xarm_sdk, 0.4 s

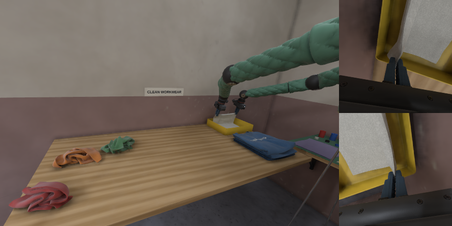R 1010 -331 136, 25 0 -97, 97 0 25, 4. L 1011 -80 135, 26 0 -97, -97 -1 -26, 4. Base. Camera -75 928 531, 87 -40 -28, -40 -91 7
right.set_servo_cartesian([1010.2, -331.3, 136.3, 165.5, -0.1, 89.9])
right.set_gripper_position(32)
left.set_servo_cartesian([1011.2, -80.3, 134.7, -165.1, -0.2, -89.7])
left.set_gripper_position(33)
base.move(0.0, 0.0, 0.0)

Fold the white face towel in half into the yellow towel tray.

right.set_servo_cartesian([979.1, -332.3, 131.6, 166.3, -0.2, 89.8])
right.set_gripper_position(20)
left.set_servo_cartesian([983.7, -82.2, 131.4, -166.3, 0.1, -90.2])
left.set_gripper_position(22)
